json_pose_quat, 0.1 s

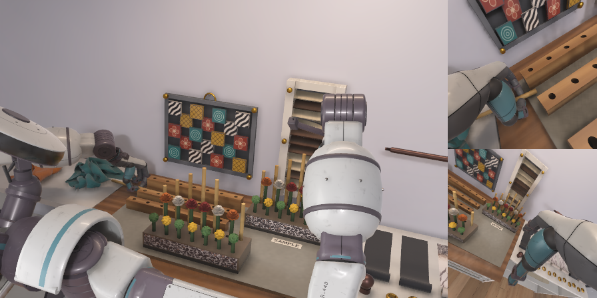R 488 -627 370, 0 0 -100, 100 0 0, 119, tips 21 -14 152, 30 130 154, 6 130 155. L 870 123 13, -3 -17 -98, -98 18 0, 0, tips 24 -42 133, 27 -69 135, 9 -53 89. Base. Camera -540 -725 860, 87 31 -38, 36 -93 5
{"right": {"position": [0.488, -0.627, 0.370], "rotation": [0.000, -0.707, -0.707, 0.000], "gripper": 0.119, "thumb": [0.021, -0.014, 0.152], "index": [0.030, 0.130, 0.154], "middle": [0.006, 0.130, 0.155]}, "left": {"position": [0.870, 0.123, 0.013], "rotation": [0.067, 0.637, -0.766, 0.057], "gripper": 0.000, "thumb": [0.024, -0.042, 0.133], "index": [0.027, -0.069, 0.135], "middle": [0.009, -0.053, 0.089]}, "base": [0.000, 0.000, 0.000]}

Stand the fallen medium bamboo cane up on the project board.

{"left": {"position": [0.870, 0.127, 0.036], "thumb": [0.025, -0.046, 0.132], "index": [0.028, -0.065, 0.134], "middle": [0.009, -0.053, 0.085]}}
